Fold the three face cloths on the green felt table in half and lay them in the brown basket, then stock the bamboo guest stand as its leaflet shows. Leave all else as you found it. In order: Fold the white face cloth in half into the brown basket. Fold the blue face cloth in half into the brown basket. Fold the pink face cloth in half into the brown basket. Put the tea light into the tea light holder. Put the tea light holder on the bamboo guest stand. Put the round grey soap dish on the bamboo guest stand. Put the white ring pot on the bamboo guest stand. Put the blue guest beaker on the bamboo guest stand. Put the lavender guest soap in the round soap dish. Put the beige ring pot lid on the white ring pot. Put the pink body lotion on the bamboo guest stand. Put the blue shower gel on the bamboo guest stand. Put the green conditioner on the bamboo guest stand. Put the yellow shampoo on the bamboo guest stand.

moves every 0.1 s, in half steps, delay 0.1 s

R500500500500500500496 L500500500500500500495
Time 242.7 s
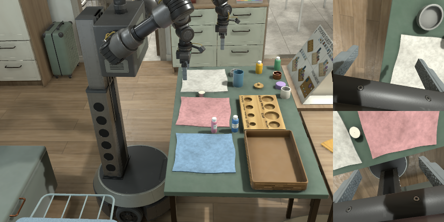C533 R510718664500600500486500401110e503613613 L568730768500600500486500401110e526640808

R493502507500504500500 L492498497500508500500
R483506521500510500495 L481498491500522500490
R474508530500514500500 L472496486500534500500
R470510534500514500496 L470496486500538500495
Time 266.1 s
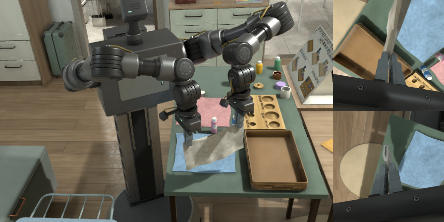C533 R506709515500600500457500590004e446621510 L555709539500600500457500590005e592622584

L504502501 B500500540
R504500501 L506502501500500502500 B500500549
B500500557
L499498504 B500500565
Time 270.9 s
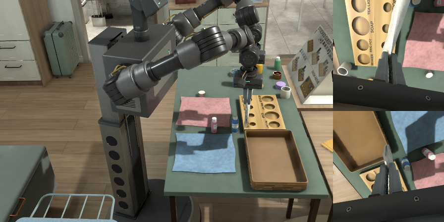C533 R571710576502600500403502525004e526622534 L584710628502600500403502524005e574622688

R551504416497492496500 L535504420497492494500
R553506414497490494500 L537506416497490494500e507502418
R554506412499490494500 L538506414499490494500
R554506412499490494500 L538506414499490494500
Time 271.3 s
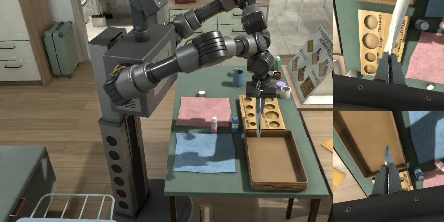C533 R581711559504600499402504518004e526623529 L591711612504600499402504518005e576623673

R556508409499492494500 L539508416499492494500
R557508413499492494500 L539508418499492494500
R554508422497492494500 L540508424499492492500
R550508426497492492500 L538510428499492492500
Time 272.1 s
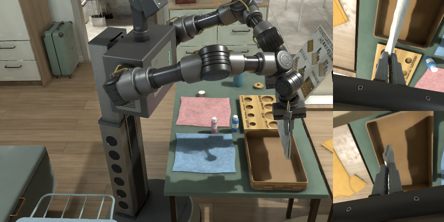C533 R601715528511599499401511508004e529633524 L606715582512599499401512508005e573630639

R526518472499498494500e512534496 L527518474499498494500
R523526479499498494500e511538492 L524526481499498492500
R522538481499500492500 L522536481499500492500
R522544483499500492500 L522544481499500492500
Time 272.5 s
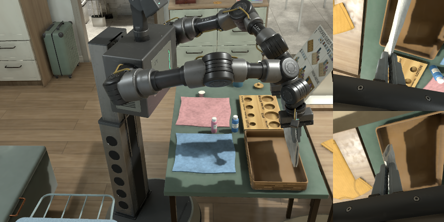C533 R607719522515599499401516507004e532640524 L611719576516599499402516508005e572635631

R520548485499500492500 L520548485499500494500
R518544487499500494500 L516546488499500494500
R513536490499500494500 L513536492499500494500
R507524495 L507524495
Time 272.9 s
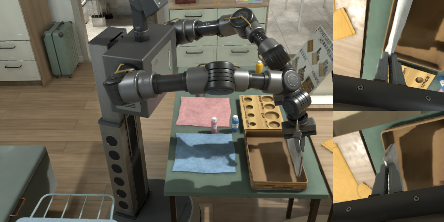C533 R610728519519598498402519507004e533647523 L615728573520598498402520508005e572642627

R504512497 L504512497
hold
hold
hold
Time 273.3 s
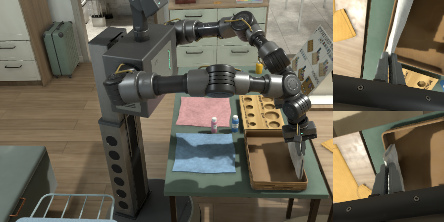C533 R611731519521598498402521507004e534650522 L616731573521598498402521508005e573644626

hold
hold
hold
hold
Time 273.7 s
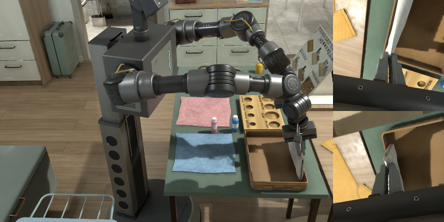C533 R611731519521598498402521507004e534650522 L616731573521598498402521508005e573644626

hold
hold
hold
hold
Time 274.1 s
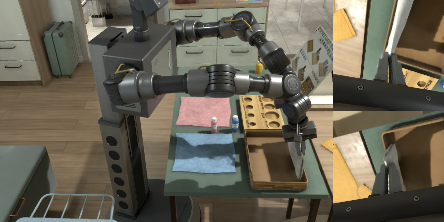C533 R611731519521598498402521507004e534650522 L616731573521598498402521508005e573644626

hold
hold
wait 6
R498508500 L498508500500500498500
R496516501500500498500 L496516501e500502500
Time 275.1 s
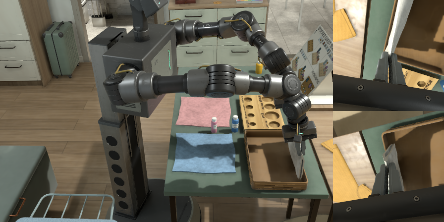C533 R611731519521598498402521507004e534650522 L616731573521598498402521508005e573644626

R494524499499500496500 L492524501499500496500
R492524499 L490524499
R486522500501500496500 L486522502499500494500
R482516502501500494500 L482518502499500494500
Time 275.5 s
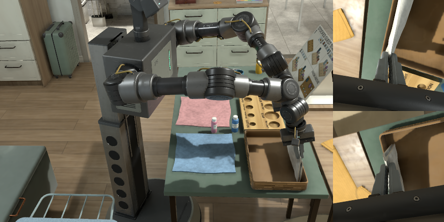C533 R610735519522598498403522507004e533651519 L614735573522597498403522508005e573645627

R478512503499500492500 L478514501499500492500
R476512501499500490500 L474512502501500492500
R474514502499500490500 L474514502501500492500
R474516502501500490500 L474516504499500490500
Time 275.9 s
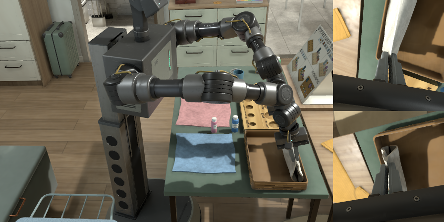C533 R606738519527596498404527507004e529650511 L610738573527596498404527508004e574646628

R474518504501500490500 L474520504499500490500
R472522502501500490500 L472522502499500490500
R468526502499500490500 L470524502501500490500
R466528503499500490500 L466526503501500490500
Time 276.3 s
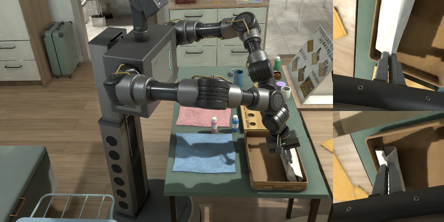C533 R601742520533594497406533508004e525650502 L605742574533594497406533508004e575647629

R466530503499500490500 L464530503501500490500
R466530503501500490500 L464532503499500490500
R464534503501500490500 L464534503498500488500e493516481
R462534503498500488500 L464534503498500488500e490518475
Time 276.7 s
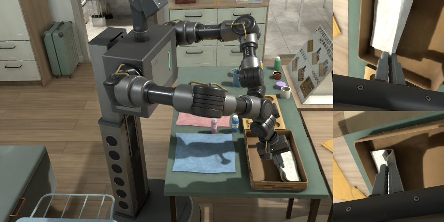C533 R594748520540592497409540507004e521652495 L598748574540592497409540508004e574650626

R464534501498500488500 L464534501501500490500e488518473
R466532503501500490500e479532469 L468532502501500492500
R472530502499500494500e480540471 L472526502499500492500
R476524501499500494500e485538476 L474524504499500494500
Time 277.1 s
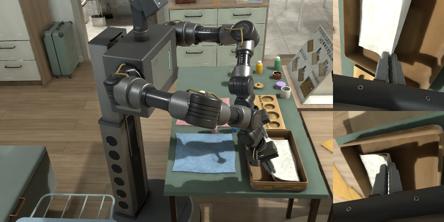C533 R586755521546589496412546507004e517657489 L591755575546589496412546507004e572654622

R478520501 L478522503499500494500
R478520503499500496500 L480520503
R484514502499500496500 L484514500499500496500
R490510501 L488510502
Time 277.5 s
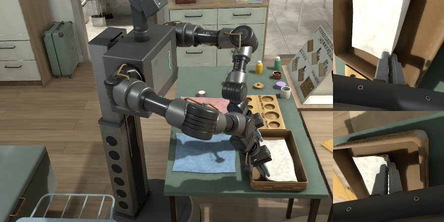C533 R582759521549587496413549507004e514663485 L586760575549587496413549507004e571658618

R496504499 L494506501
R498502500
hold
hold
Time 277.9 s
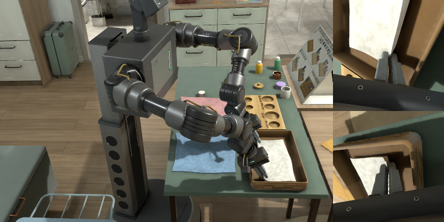C533 R581761521550587496414550507004e514664484 L585761575550587496414550507004e570659617

R500500500500500500510 L500498500500500500510
R500498500500500500503 L500498500500500500503
R498496500500500500507 L500496500500500500507
R498494500 L498494500
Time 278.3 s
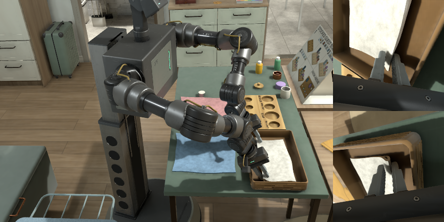C533 R581761521549587496413550507007e514664484 L585761575550587496414550507014e570659617

R498494500500500500520 L498492500500500500518
R498492500 L498492500
R496488501500500500506 L496488501500500500505
R494482501 L492484501
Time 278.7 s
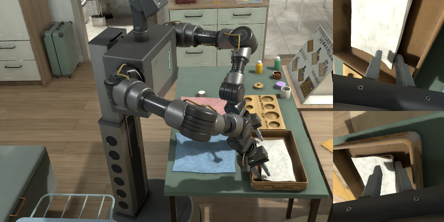C533 R580759521549587496413550507031e513663484 L585759575550587496414550507031e570658618

R490474501500500502504 L488476502501500504505
R486468502501500506500 L486470502501498506500
R480462503501500508506 L482460502501500508506
R476454501500500512500 L476454501501500510500
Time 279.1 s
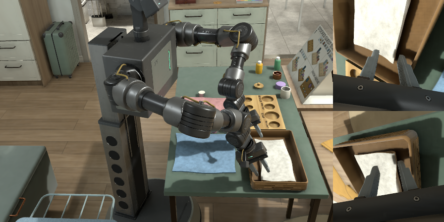C533 R578754521547588496412548507041e512659483 L582754575547588496412548507042e570654619

R470446502500500514506 L470444502502500514505e498450514
R468438502500500516500 L466440503502500516500e499446520
R468444502502500516500 L468444502500500516503e499452520
R474456502502500512500 L476456501500500512500
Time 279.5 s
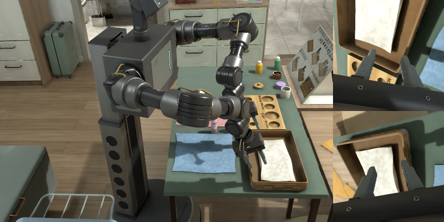C533 R572743522539592497408539507048e510650483 L576743576539592497408539508050e570645622

R484472500499500508500 L486472502501500508500
L494490501
R500498500500500502503
hold
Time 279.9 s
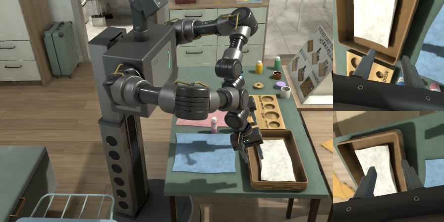C533 R569738522534594497406534507048e509644484 L573738576534594497406534508050e570640624

hold
hold
hold
R489500506500500502500 L488500504500500502500
R475502510501500504500 L475502510501500504500
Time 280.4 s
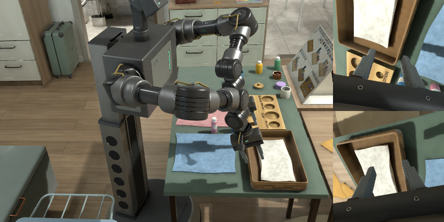C533 R569738522534594497406534508051e509644484 L573738576534594497406534508050e570640624

R456504518501500508500 L454504519499500508500
R439506525500500512503 L437506525500498512503
R422508531500500516500e501484506 L422508531500498516500
R412510535501500518504e503486508 L412510535502500518505
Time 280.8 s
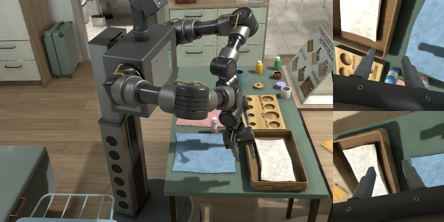C533 R559739526528596498404528508052e509644484 L563739580528596497404528507050e571640625

R406512535501500518500e505490509 L406514537503500520500
R402514536501498520500e510496511 L402516536503500520500
R406516533503498520500e510500511 L406516535501500518500
R416518532502500518500 L416516532501500518500
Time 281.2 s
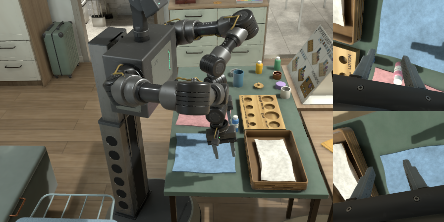C533 R540742533516599499402516507055e510641486 L544742587516599499402516508052e571642624

R431520526502500516500 L431518526502500516500
R446520520500500514500 L446522520502500514500
R461528513499500510500 L461528513501500510500e501526490
R473538510501500508500 L471538510501500508500e503534490
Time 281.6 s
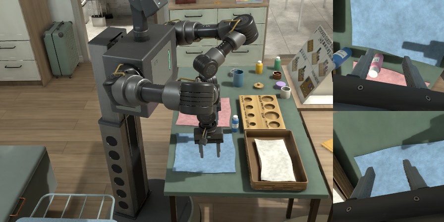C533 R527746538506600499400506507055e513643488 L531746592506600499400506508055e571647622

R481548509501500508500 L479548507501500506500e505544489
R483552506501500506500 L483554506501500506500
R487552506501500504500 L488552504501500506500
R490546503 L492546503
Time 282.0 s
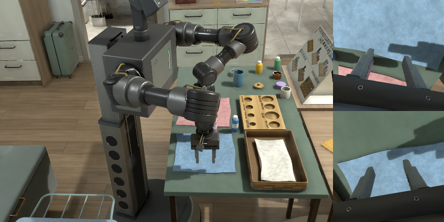C533 R523756540501600500400501507055e516651489 L527756594501600500400501508055e572655620

R496534501500500502500 L496534501
R498526500 L496526503
R500520500 L498520500
R500516500 L500516500
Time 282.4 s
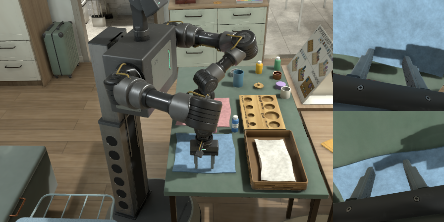C533 R522763540500600500400500508055e518659489 L526763594500600500400500508055e572663620

R500512500 L500512500
R500510500 L500508500
L500504500
hold
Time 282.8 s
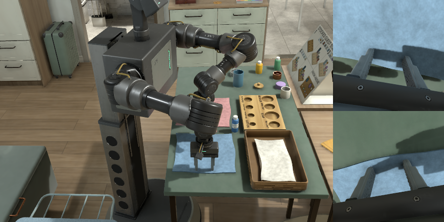C533 R522765540500600500400500507055e518661489 L526765594500600500400500508055e572666620

hold
R500502500500500500493 L500502500500500500493
hold
hold
hold
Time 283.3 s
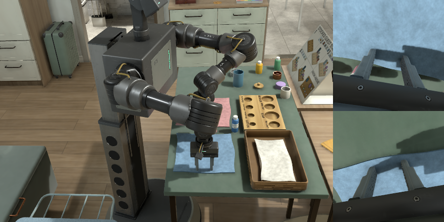C533 R522765540500600500400500507048e518661489 L526765594500600500400500508048e572666620

R500502500500500500492 L502502500500500500492
hold
hold
L500502500500500500497
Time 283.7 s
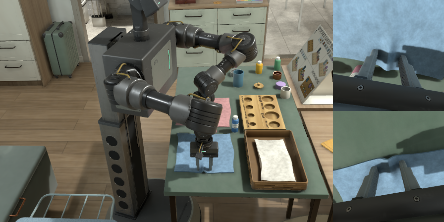C533 R522765540500600500400500507040e518661490 L526765594500600500400500508041e572666620

R500502500500500500492 L500502500500500500490
hold
R500502500500500500497
hold
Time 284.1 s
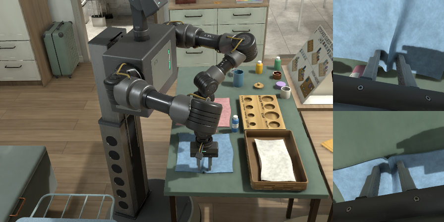C533 R522765540500600500400500507030e518661490 L526765594500600500400500508031e572666620

R500502500500500500494 L502502500500500500493
hold
R500502500500500500497
hold
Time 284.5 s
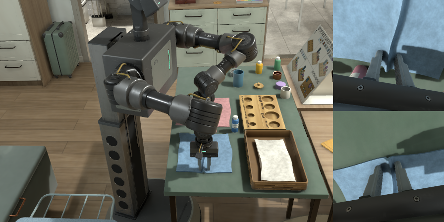C533 R522765540500600500400500507022e518661490 L526765594500600500400500508024e572666620

R500502500500500502494 L502502502500500500492
hold
R500502500500500500500 L500502500500500500497
hold
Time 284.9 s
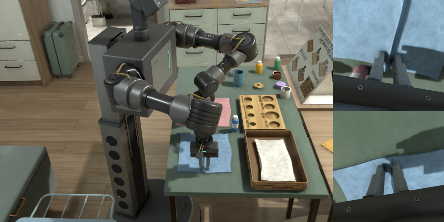C533 R522765540500600500400500507017e518661490 L526765594500600500400500508015e572666620

hold
hold
R500502500500500500493 L502502500500500500495
hold
L502502500500500500497
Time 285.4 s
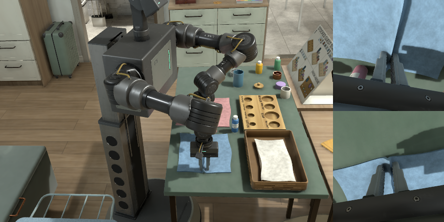C533 R522765540500600500400500508013e518661490 L526765594500600500400500508010e572666620

R500502500500500500497
L500502500500500500503
hold
L500502500500500500495
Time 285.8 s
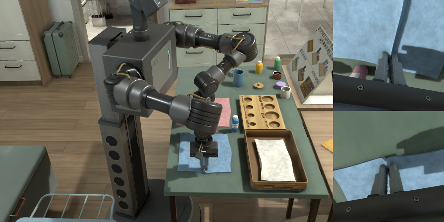C533 R522765540500600500400500508006e518661490 L526765594500600500400500508007e572666620

hold
hold
hold
hold
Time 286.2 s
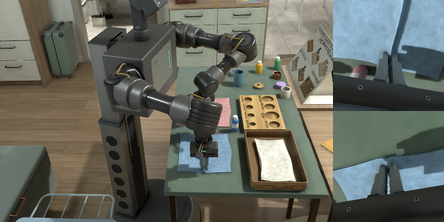C533 R522765540500600500400500508006e518661490 L526765594500600500400500508005e572666620

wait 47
R502498498 L502498500
R502490498e501482504 L502490500
R502480498e498476502 L500480500
R500472498 L500472498
R500464498 L498464498
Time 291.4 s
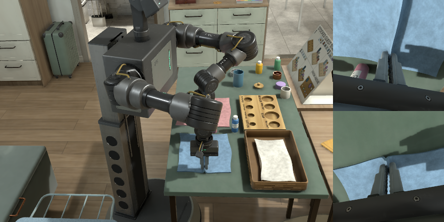C533 R522762540500600500400500507006e518659490 L526762594500600500400500508005e572664620

R497460496 L499460496
R499458496 L500458498
R500458498 L500458498e494456503
R499456496 L500456498
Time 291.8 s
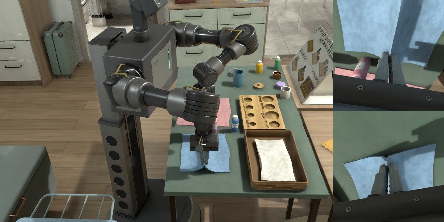C533 R522754539500600500400500507006e516652489 L526754593500600500400500508005e572657621

R499450494 L499452494
R501444492 L501444492
R503440492e475442495 L503438492
R503438492 L503438492
